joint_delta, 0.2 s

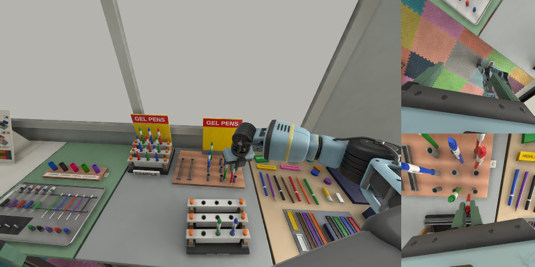R joints 84 48 -86 92 -109 76 -129, 521 -292 122, 15 -2 -99, -10 -99 0, 11. L joints 108 83 -98 129 -91 88 -135, 327 382 237, 1 0 -100, 0 -100 0, 110. Torso joints 501. Base. Head -16 36. Camera 120 -24 647, 78 -22 -59, -27 -96 0

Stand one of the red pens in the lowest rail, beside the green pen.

R510504505508507512501497 E500500
